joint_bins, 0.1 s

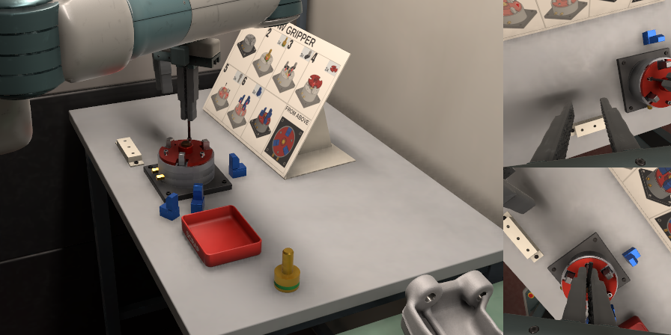R joints 88 -8 -103 78 -89 77 -127, 548 180 139, 0 0 -100, 55 -84 0, 4. L joints 63 56 -67 101 86 -87 -155, 578 334 144, -4 -20 -98, -27 -94 20, 42. Torso joints 844. Base. Camera -148 -961 735, 53 70 -48, 80 -60 1

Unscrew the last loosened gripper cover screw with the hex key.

128 128 128 128 128 128 86 0 128 128 128 128 128 128 128 84 128 128 128 128
